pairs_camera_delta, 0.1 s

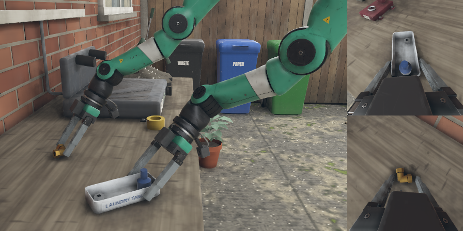R -305 89 939, -51 86 -6, -54 -26 80, 60. L -74 154 742, -63 77 -14, -52 -27 81, 80. Base. Camera 394, 1 -95 -31

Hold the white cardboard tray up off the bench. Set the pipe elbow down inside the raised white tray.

R: grip=-40 | L: position x=+0 y=+0 z=+0 grip=-16 | base forward=+0 left=+0 turn_left=+0.0
